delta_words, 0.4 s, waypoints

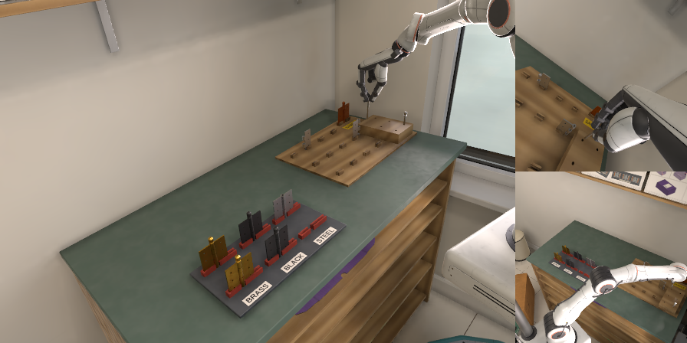R 366 510 1325, -5 100 7, -69 -9 71, 0, tips 22 57 176, 34 74 178, 9 77 178, -14 58 81, -31 58 73. Base. Camera 671, -6 51 86, 99 11 0

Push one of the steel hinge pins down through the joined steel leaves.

R left 38 up 32 near 52 tipaway 0 open 1t500512496i498494498m500493497r500502498l500500499 B500500500
